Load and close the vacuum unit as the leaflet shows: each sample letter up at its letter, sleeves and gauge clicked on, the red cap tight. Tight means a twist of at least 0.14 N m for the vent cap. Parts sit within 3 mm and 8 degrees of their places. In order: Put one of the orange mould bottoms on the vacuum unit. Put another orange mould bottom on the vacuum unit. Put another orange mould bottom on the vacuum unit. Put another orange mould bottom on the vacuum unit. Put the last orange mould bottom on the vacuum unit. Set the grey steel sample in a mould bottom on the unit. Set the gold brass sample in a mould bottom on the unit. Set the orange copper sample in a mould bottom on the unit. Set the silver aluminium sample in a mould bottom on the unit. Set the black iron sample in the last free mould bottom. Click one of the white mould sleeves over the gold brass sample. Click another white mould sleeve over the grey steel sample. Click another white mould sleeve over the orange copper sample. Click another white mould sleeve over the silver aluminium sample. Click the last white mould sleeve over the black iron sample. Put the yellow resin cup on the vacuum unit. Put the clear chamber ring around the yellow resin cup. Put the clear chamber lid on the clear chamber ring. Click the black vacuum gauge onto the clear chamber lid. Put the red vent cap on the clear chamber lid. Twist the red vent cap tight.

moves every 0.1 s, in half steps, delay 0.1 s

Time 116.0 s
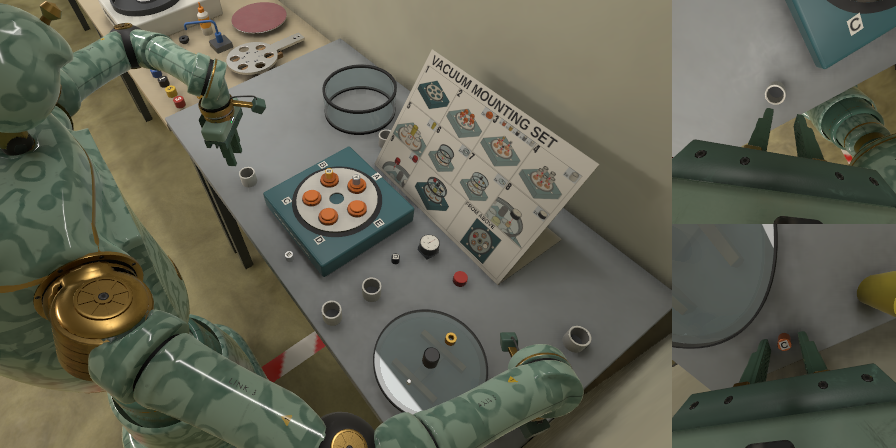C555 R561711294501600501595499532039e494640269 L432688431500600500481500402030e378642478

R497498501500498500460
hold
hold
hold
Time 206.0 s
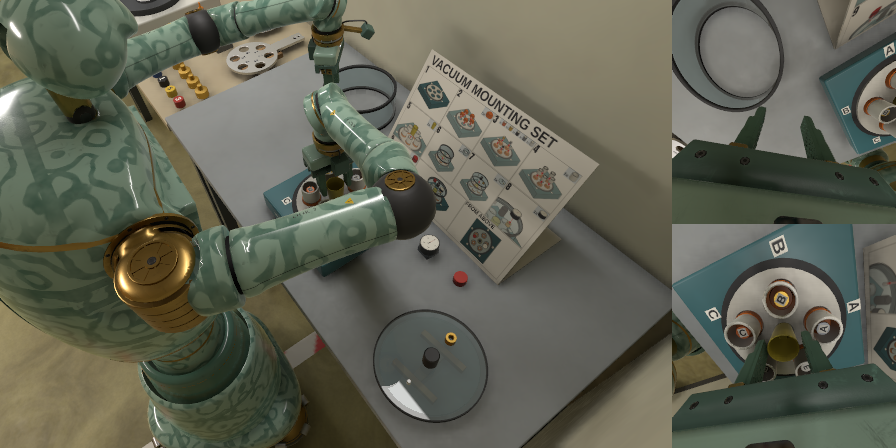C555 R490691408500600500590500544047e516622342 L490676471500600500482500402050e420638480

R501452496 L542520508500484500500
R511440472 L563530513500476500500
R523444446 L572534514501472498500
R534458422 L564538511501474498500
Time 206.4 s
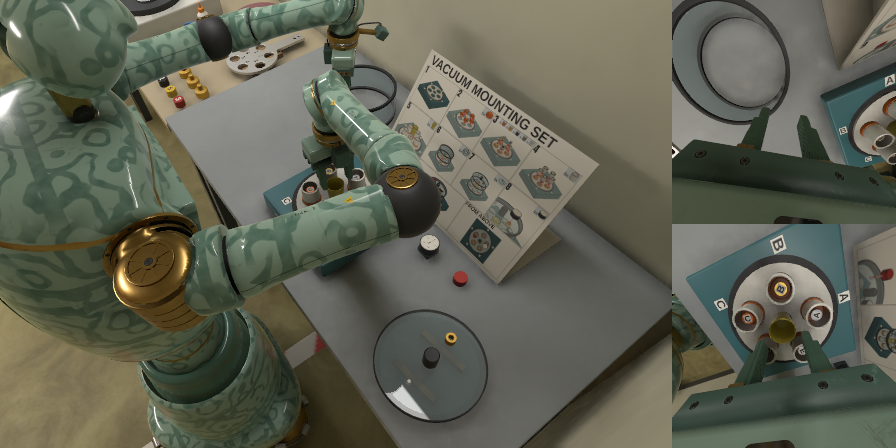C555 R492681405500600500590500544047e517617339 L500681474499600499495499400040e427638474

R541476405 L551538509501478498500
R542488399 L529530507
R543494397 L511518502
R542496399
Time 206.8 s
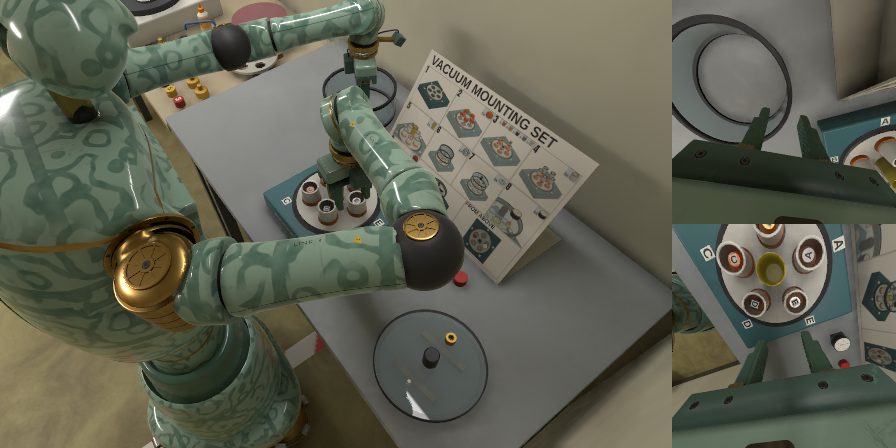C555 R500676385500600501590500544047e520613318 L509688475499600499507499400040e438637463

R541498397 L499502502501498498500
R543500397
R544502395
R543500397497500498500
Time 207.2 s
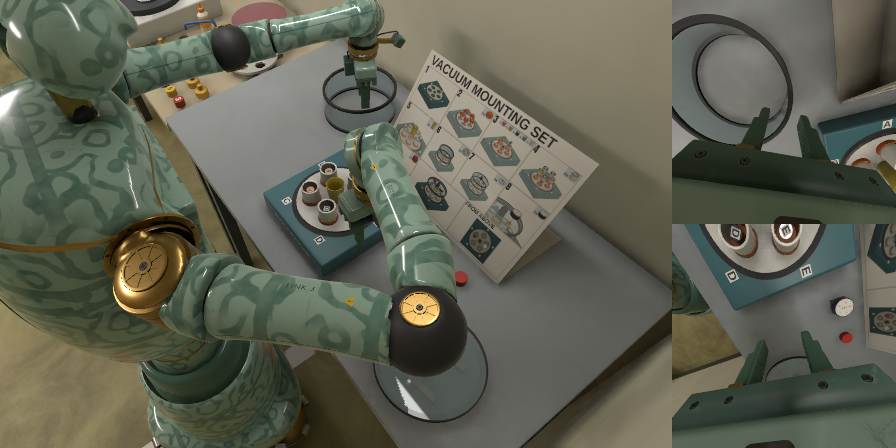C555 R509676364500600501590500544047e516614294 L509688475500600499508499400040e437638463

R543500397 L498498499
R543498401
R539498406
R532498421
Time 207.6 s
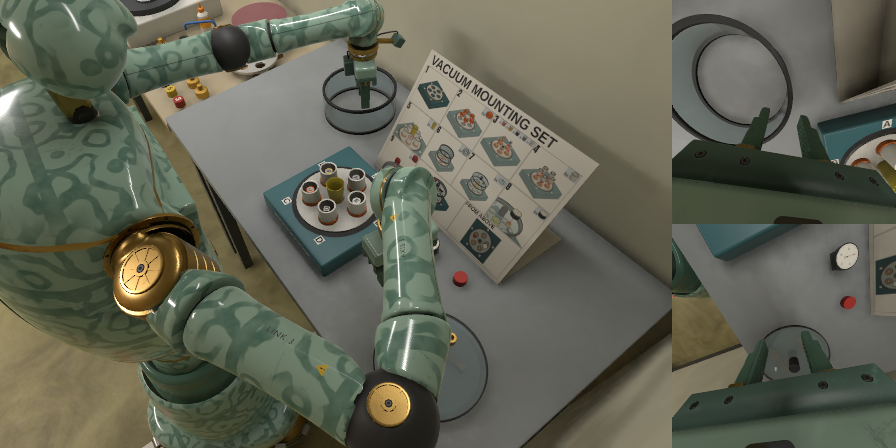C555 R518676343500600501590499544047e507617274 L509688475500600500508500400040e437638463

R524498441
R514498468
R505498489
hold
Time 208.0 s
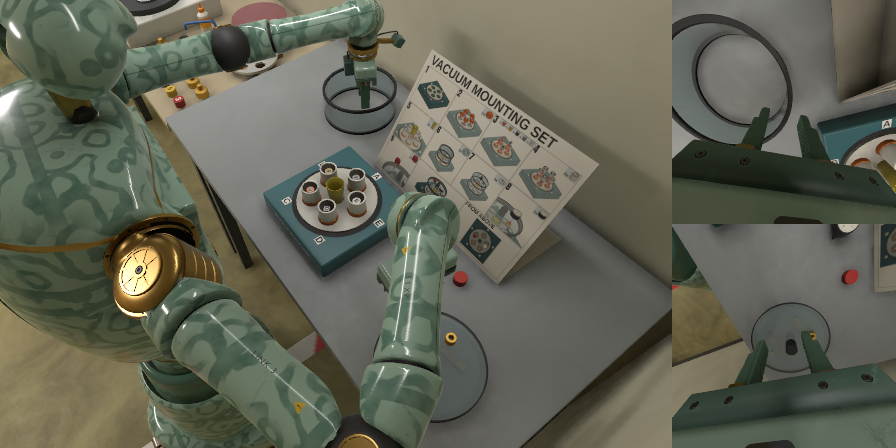C555 R523676333500600501590499544047e500620264 L509688475500600500508500400040e437638463

hold
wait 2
L499498497
hold
hold
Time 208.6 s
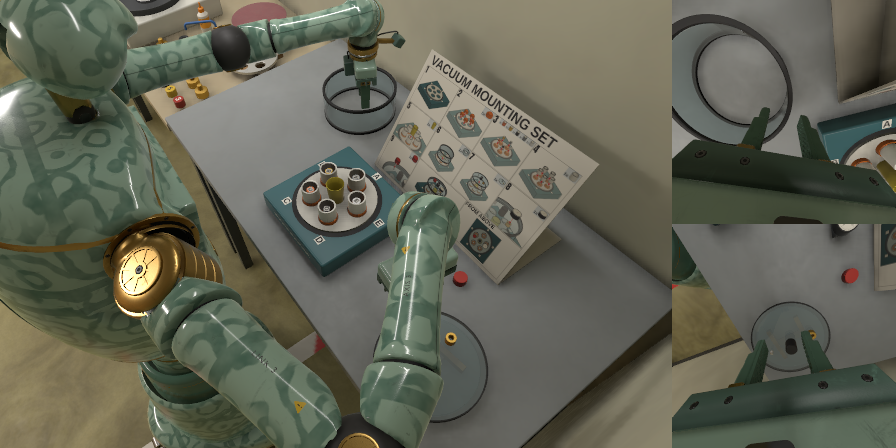C555 R523676333501600500590499544047e500620264 L509688475500600500508500400040e437638463

L500500500
hold
L499500497
L497510491
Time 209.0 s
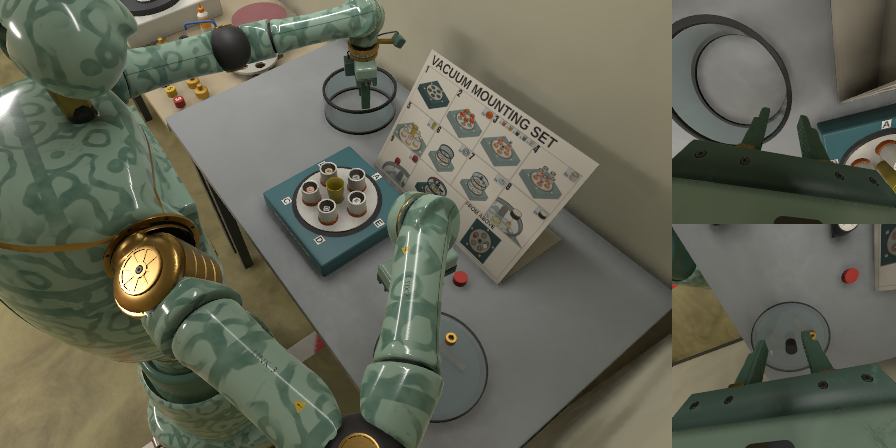C555 R523676333501600500590499544047e500620264 L509688475500600500508500400040e438638463

L494524487
L495544490
L498556496
L498546499
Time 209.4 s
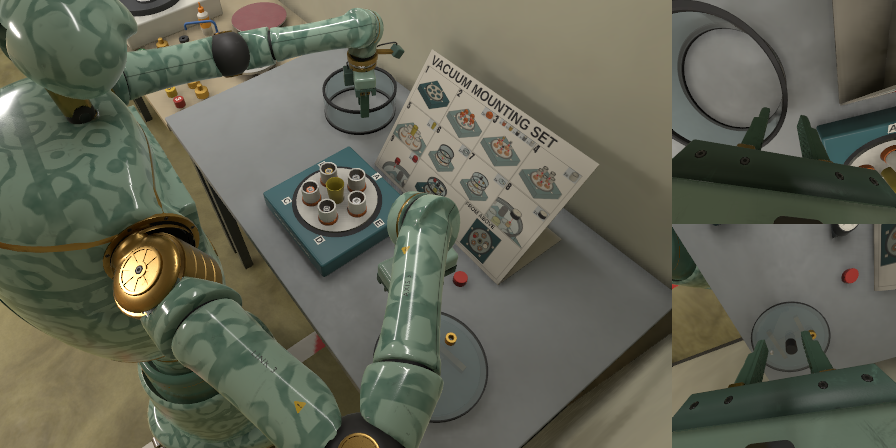C555 R523676333501600500590499544047e500620264 L508695473500600500508500400040e436641463

L500528500
hold
L498502499
hold
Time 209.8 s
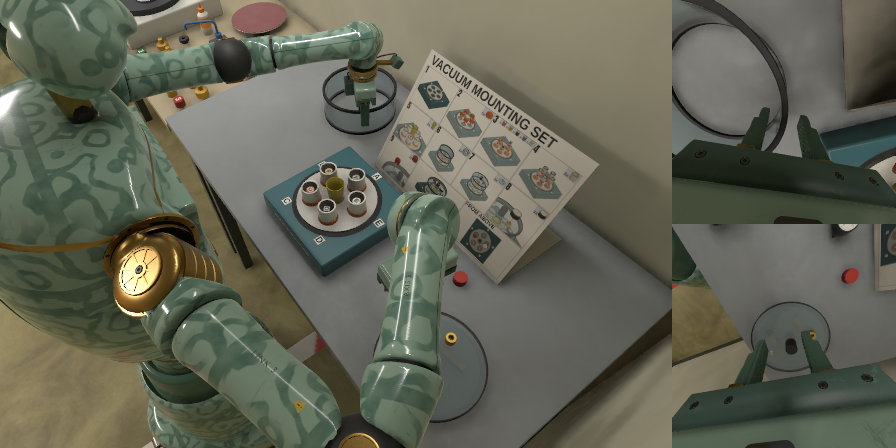C555 R523676333501600500590499544047e500620264 L508700473500600499508499400040e437644461

L500500500500500500460
L500498500
hold
hold
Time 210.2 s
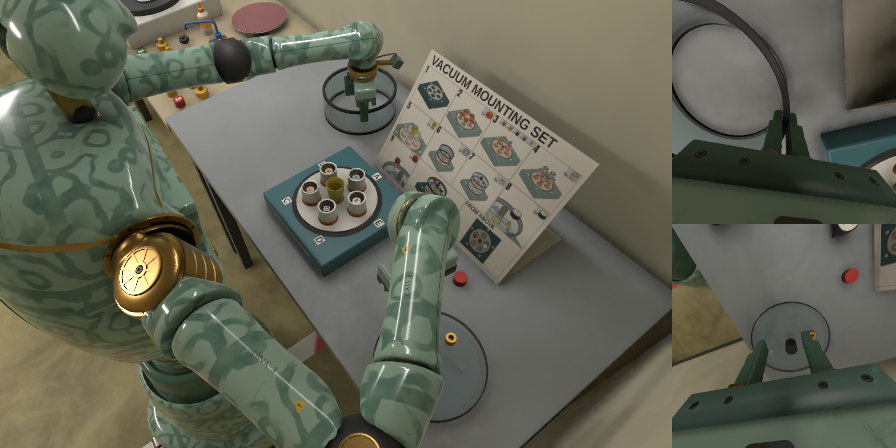C555 R523676333501600500590499544047e500620264 L508701473500600500508500400007e437644461

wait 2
L498476499
L496450495
L489432476503498499500
L478426453504496501500
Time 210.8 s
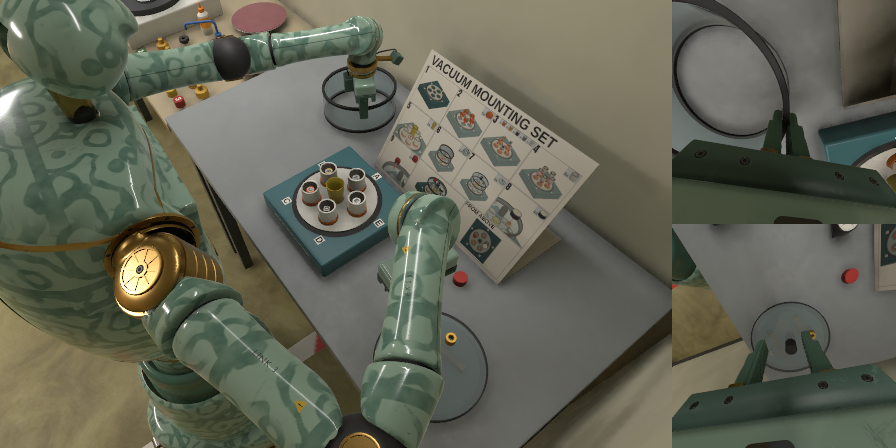C555 R523676333501600500590500544047e500620264 L508696472500600498508498400007e436643463

L471430431
L465440418502498501500
L464450409502496501500
L467454404502496501500
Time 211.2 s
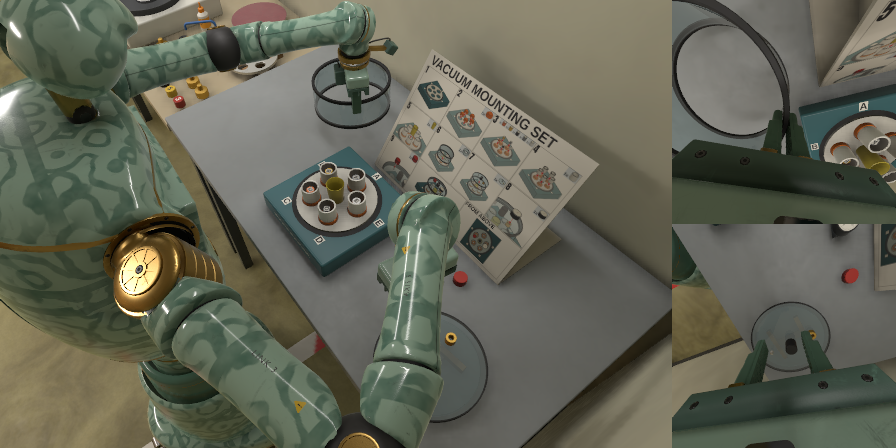C555 R523676333501600500590500544047e500620264 L502683459501600500511500401007e432641469

L472456400502496501500
L476458398502496501500
L478460398502496501500
L482462395502496501500
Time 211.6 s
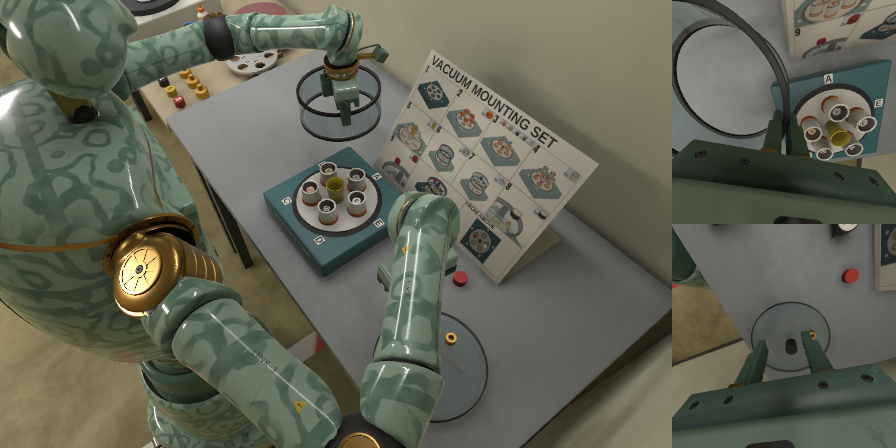C555 R523676333501600500590500544047e500620264 L496674439500600501516501401007e433634470

L488466394503496502500
L492470392504496501500
L497472391503496499500e541468441
L499476392503496499500
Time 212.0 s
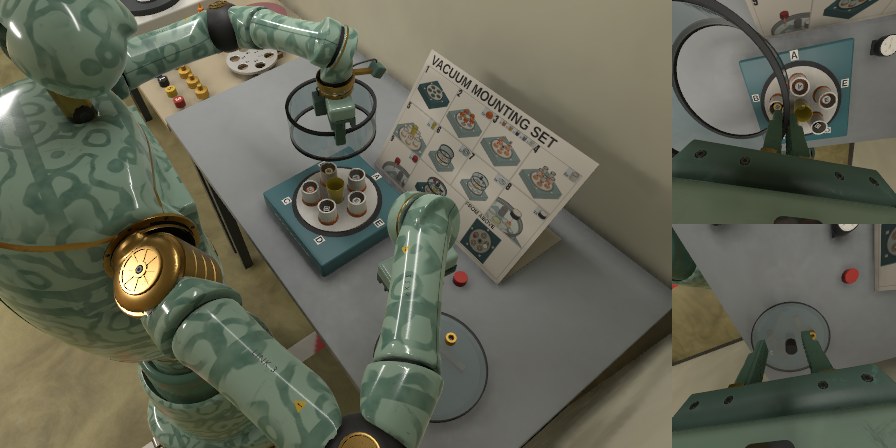C555 R523676333501600500590500544047e500620264 L494667417499600502520502402007e439625462

L505482393503496499500
L508490396503496499500
L510508411503496499500
L509524432503496499500e522516440
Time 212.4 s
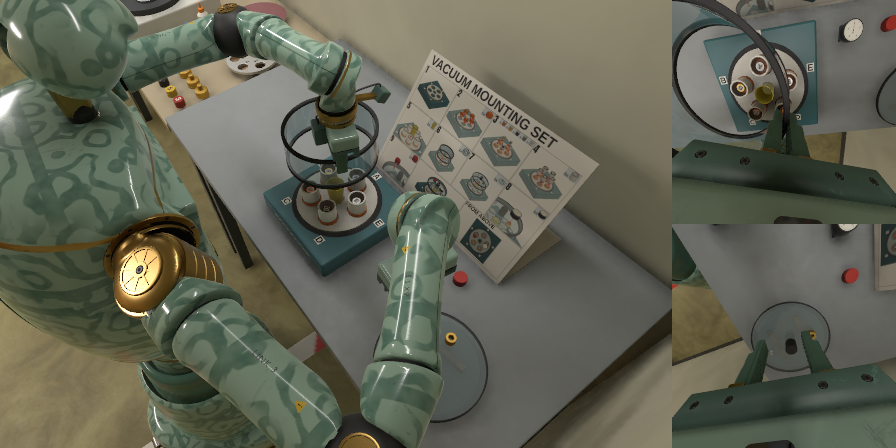C555 R523676333501600500590499544047e500620264 L495664395499600503523503403007e448619447

L504530464
L502526489
L499516502
L497508501
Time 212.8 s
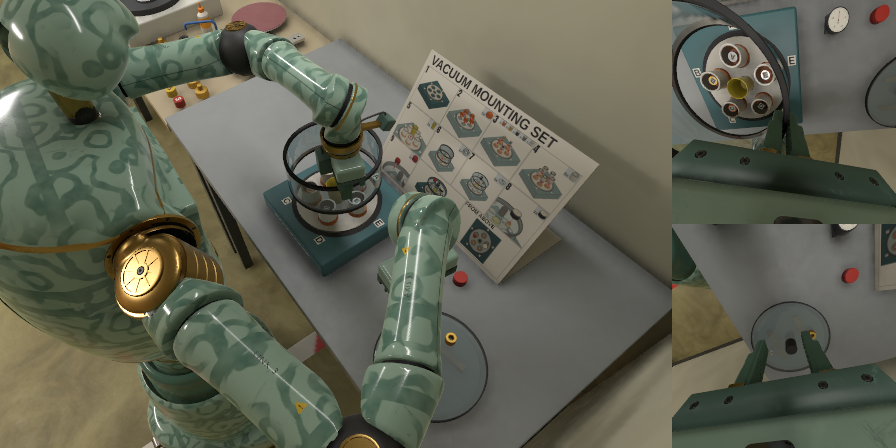C555 R523676333501600500590500544047e500620264 L496670385499600503525503403007e450624439

hold
hold
L499498502
hold
L499496502503500502500
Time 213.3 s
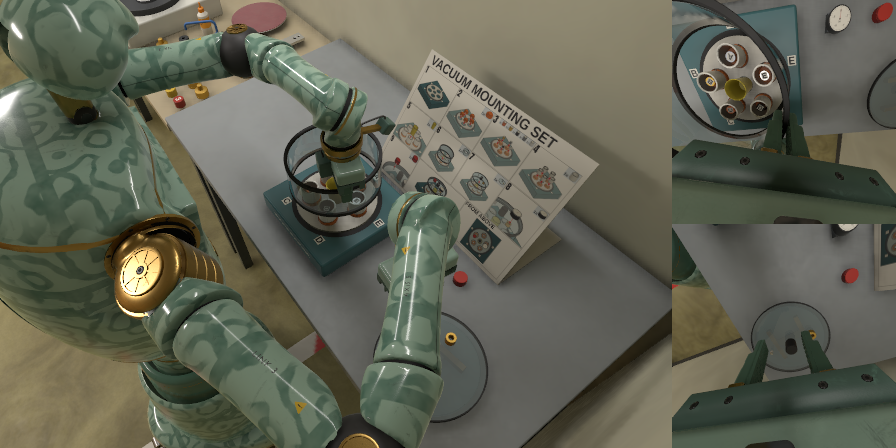C555 R523676333501600500590499544047e500620264 L496671385499600503525503403007e450625439

hold
hold
L498498499503500499500
hold
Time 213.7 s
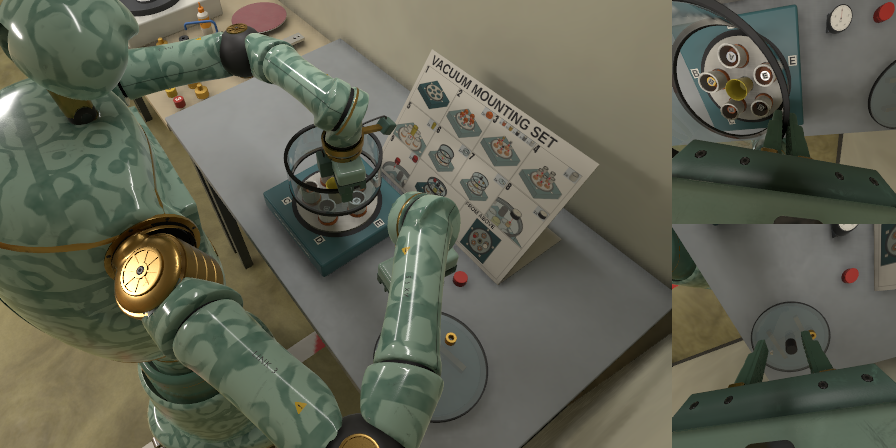C555 R523676333501600500590499544047e500620264 L496671385499600504525504403007e451624439

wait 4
L496498502
hold
hold
hold
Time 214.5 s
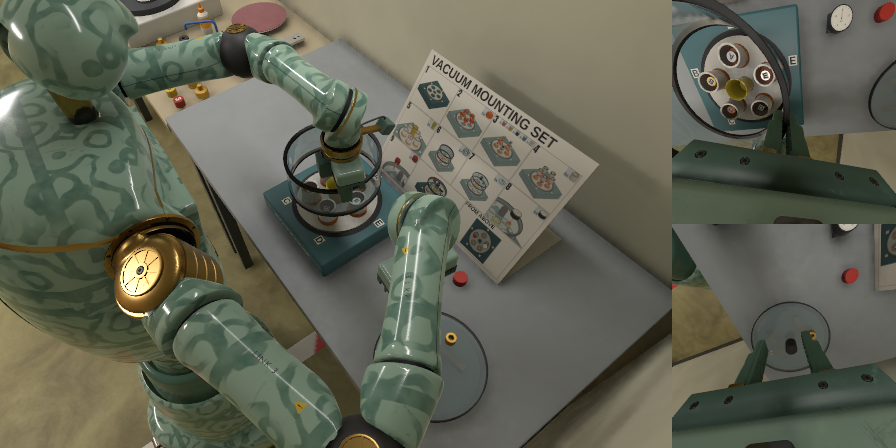C555 R523676333501600500590499544047e500620264 L496671385499600504525504403007e450624439

L499522497
L498548496
L498562496
L498558499
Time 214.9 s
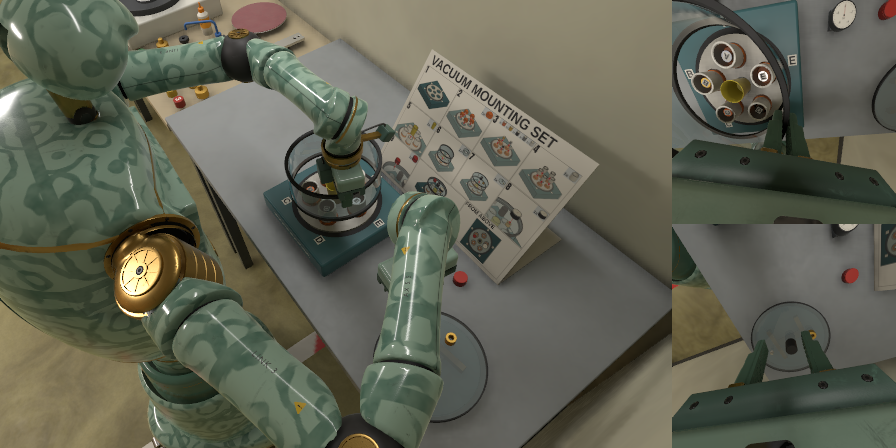C555 R523676333501600500590499544047e500620264 L496677385499600504525504403007e450628439

L497542501
L497524501
L497514501e497518498
L497512501e497518498
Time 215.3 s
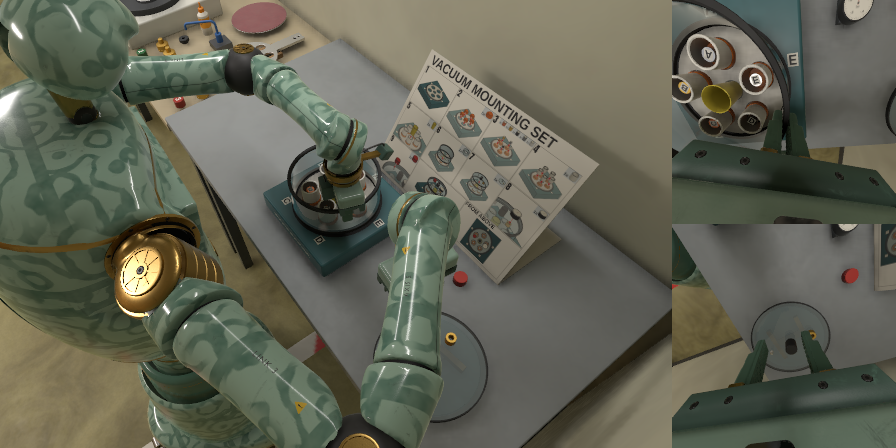C555 R523676333501600500590499544047e500620264 L495686385499600504525504403007e450635439

L498508499e497510498
Le500502500
hold
hold
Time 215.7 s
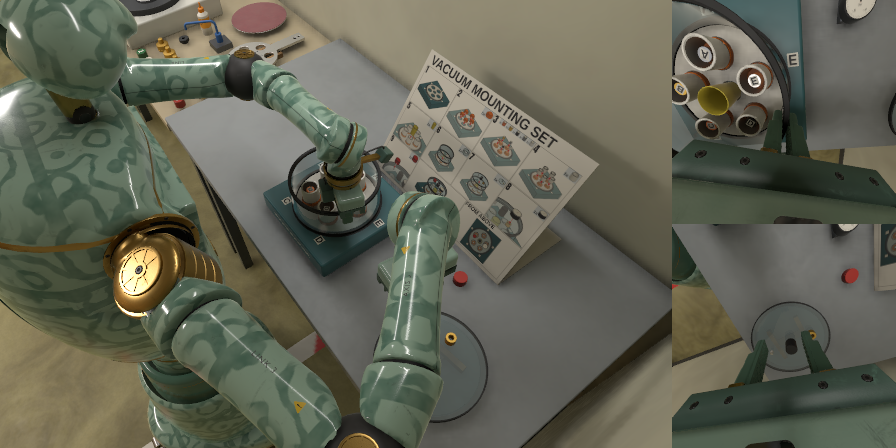C555 R523676333501600500590499544047e500620264 L495688385499600504525504403007e450637438

L497504501500500500516
L497502501
L500500500
L500496500
hold
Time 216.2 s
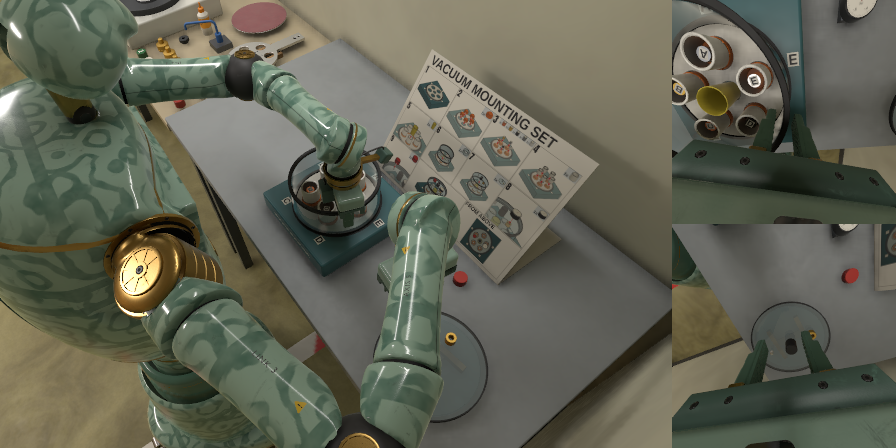C555 R523676333501600500590499544047e500620264 L495688385499600504525504403023e449637438

hold
hold
hold
R508512481500500500508 L498466499
R518526462 L495434504
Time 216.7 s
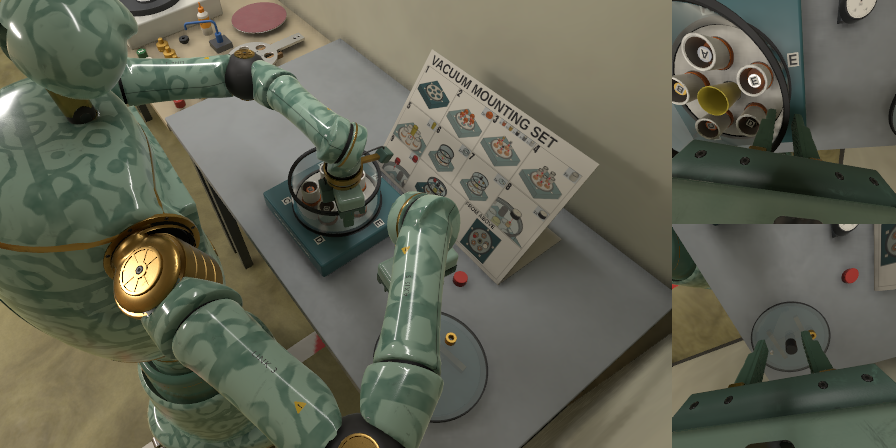C555 R523676333501600500590499544048e500620264 L495687385499600504525504403023e450637438

R525538443 L483426522
R530542436 L471442548
R527546444 L459462571
R520544458 L450480584497500501500e458492590
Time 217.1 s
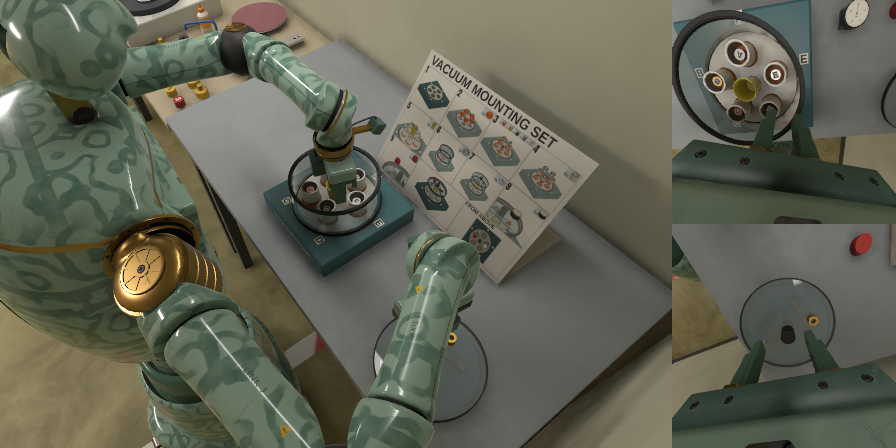C555 R529684321500600500590500544055e494623258 L491674392500600504524504403023e448627445

R510532478 L445492591e449504593
R501518491 L444500593e442506589
R498508499 L446504594e437506583
L447506592499498502500e431510577
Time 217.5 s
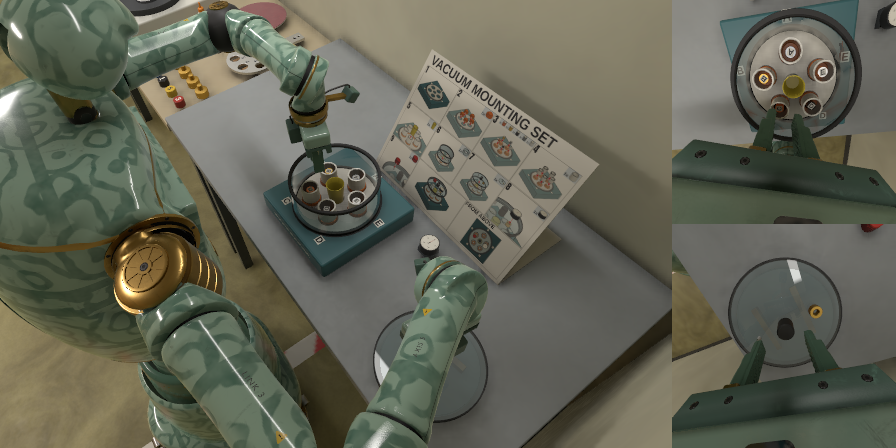C555 R531691316500600500590500544055e492625256 L480672411500600503524502403023e438626464

L445506591e428512570
L444508593499500502500e420514567
L444508593e415514561
L445508591e412514555
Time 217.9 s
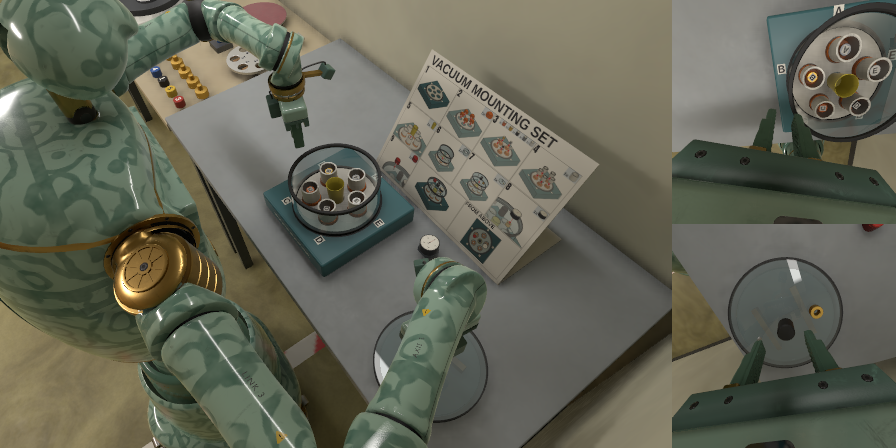C555 R531691317501600500590499544055e492625256 L470674430500600501525501403023e422629480

L445508591e409514548
L445508591499500502500e406514541
L447506589e407512533
L450504584
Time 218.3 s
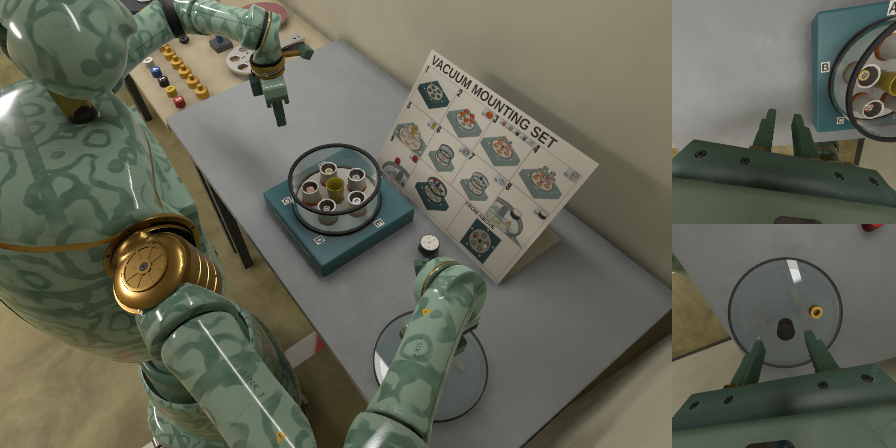C555 R531691317501600500590499544055e492625256 L458675449500600500525500403023e403632490

L459502566500500500500
L470500550
L483500527
hold
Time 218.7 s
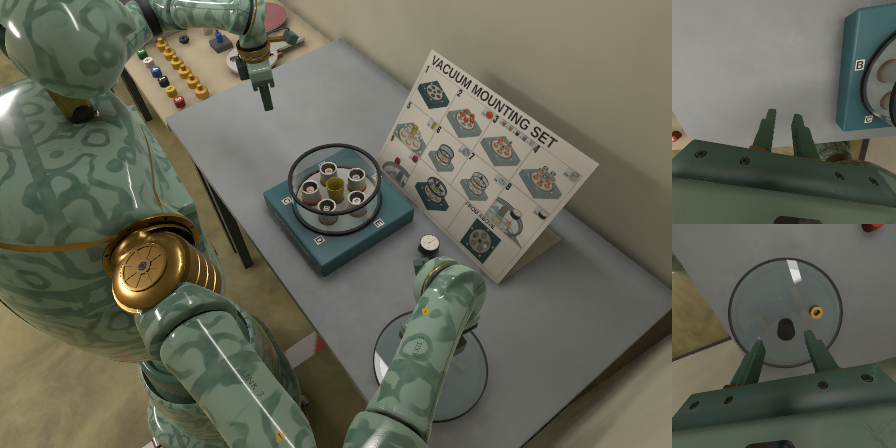C555 R530691317501600500590499544055e492625256 L451675462501600500525500403023e388633494

hold
hold
hold
hold
L502500501
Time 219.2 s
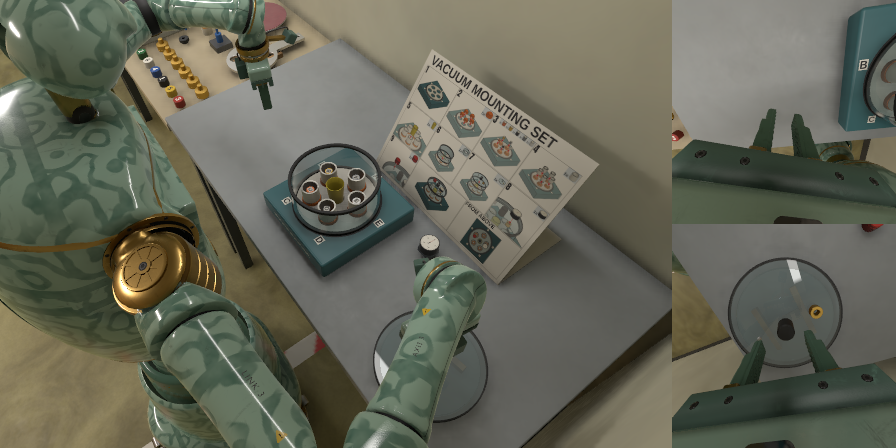C555 R530691317501600500590499544055e492625256 L451676462500600500525500403023e387633494

hold
hold
hold
R501520503
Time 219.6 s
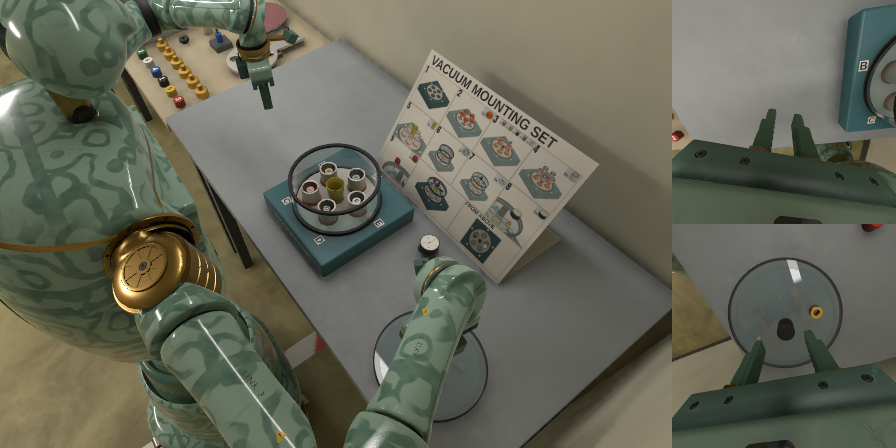C555 R531691317501600500590499544055e492625256 L451676462500600500525500403023e387633494

R504540505
R503548502499500502500
R502546501
R498536499
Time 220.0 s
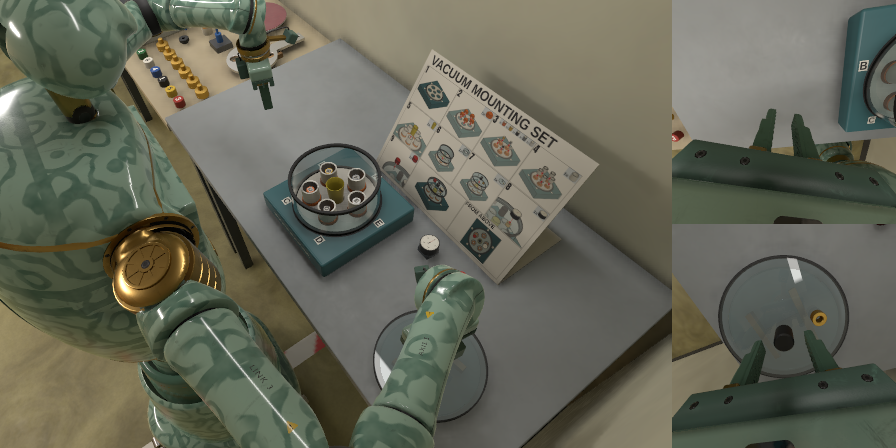C555 R531699317500600500590500544055e494625258 L451676462500600500525500403023e387633494

R498522499 L498498499
R497510501
hold
hold
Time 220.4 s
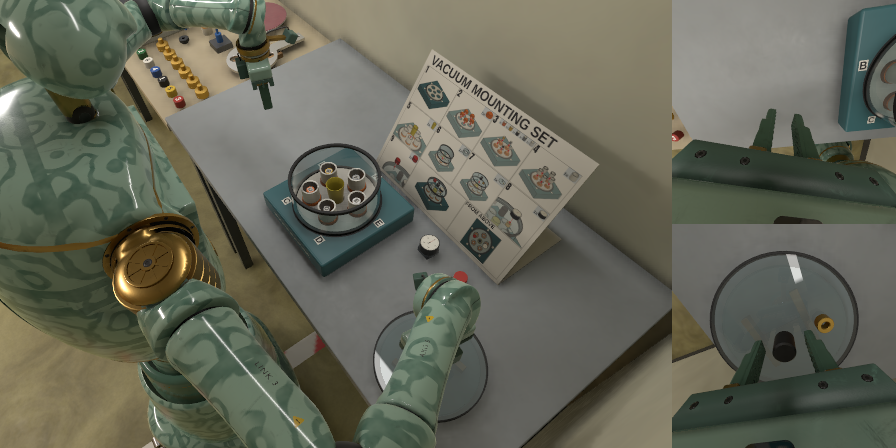C555 R531703317500600500590500544055e495626259 L451676462500600500525500403023e387633494

R500498500500500500462
hold
hold
hold
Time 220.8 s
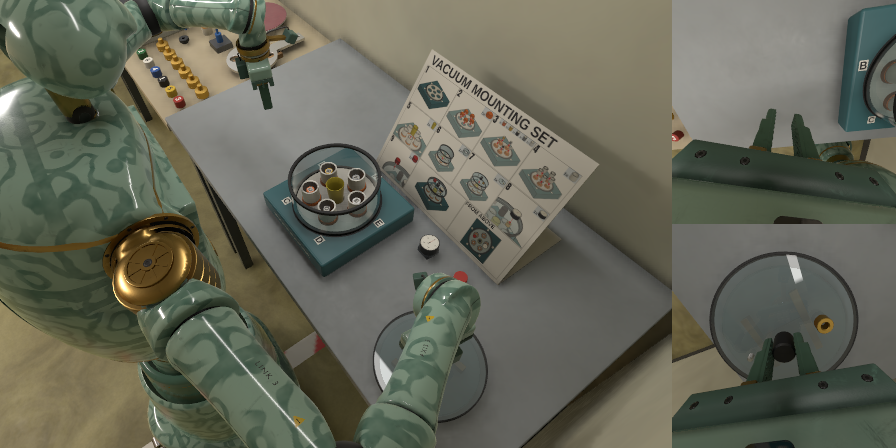C555 R531703317500600500590500544027e495626259 L451676462500600500525500403023e387633494

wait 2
R500476500
R499452502501504498500
R491434521501516498500
R481428540500530500500
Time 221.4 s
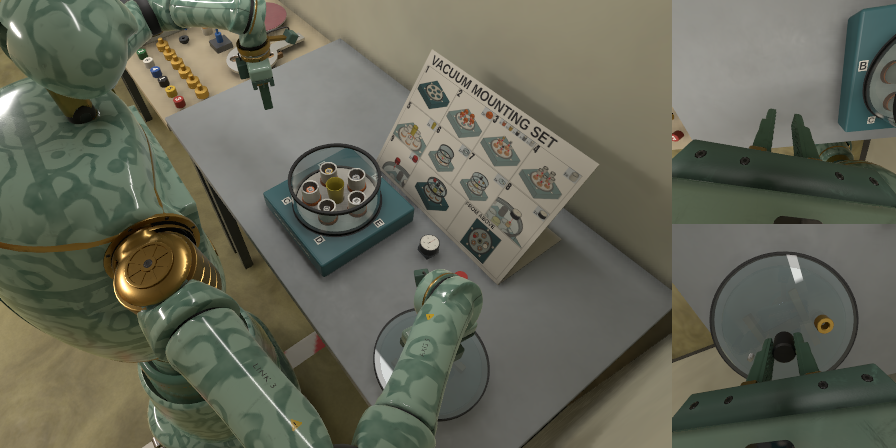C555 R531699317500600500590500543028e494625258 L451676462500600500525500403023e387633494

R475436557500536500500
R471446567500538500500 L500500500
R467454569500538500500e539476540
R467456572501538498500e537474543
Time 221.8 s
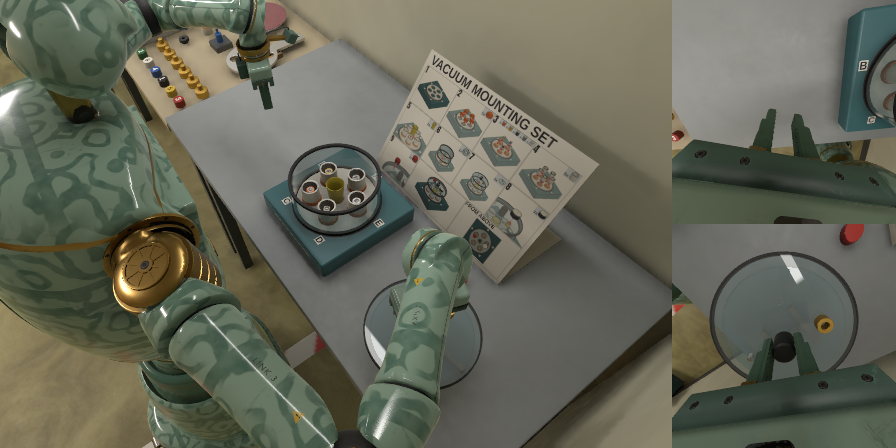C555 R526686328500600499598500520028e498623262 L451676462500600500525500403023e387633494

R466458574501538498500e538474548
R464462574502536501500e537476553
R465464575502536501500e537474560
R465466575502538501500
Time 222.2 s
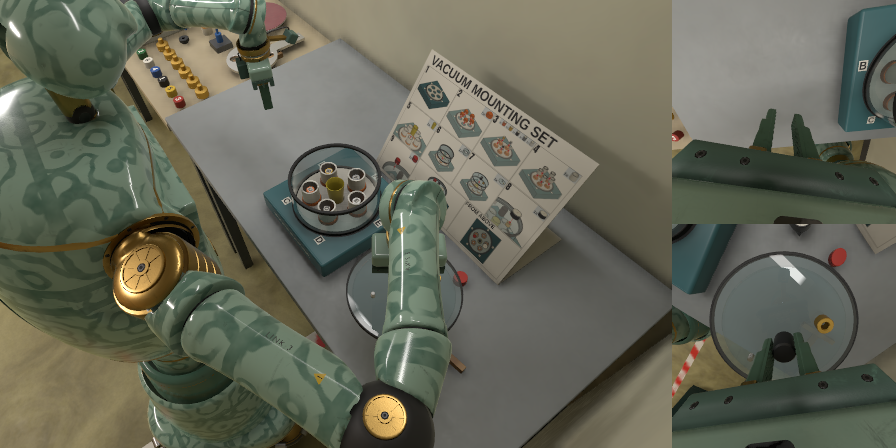C555 R519678343500600499600500491028e507618273 L451676462500600500525500403023e387633494

R467466576501538498500
R465468575501536498500
R465468575502536501500
R464470577502538501500
